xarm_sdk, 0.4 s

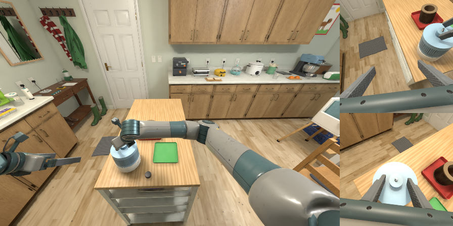R 621 133 182, 48 33 -81, 56 -83 0, 64. L 573 387 216, 57 -24 -79, -39 -92 0, 128. Base. Camera 141 -18 703, 79 -20 -58, -25 -97 0
right.set_servo_cartesian([621.3, 133.1, 181.7, 179.9, -35.8, 34.2])
right.set_gripper_position(426)
left.set_servo_cartesian([572.9, 387.1, 216.3, 179.8, -38.1, -22.6])
left.set_gripper_position(848)
base.move(0.0, 0.0, 0.0)

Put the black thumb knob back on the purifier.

right.set_servo_cartesian([569.6, 88.0, 194.7, 177.8, -27.4, 43.8])
left.set_servo_cartesian([572.7, 386.9, 216.7, 179.9, -38.2, -22.6])
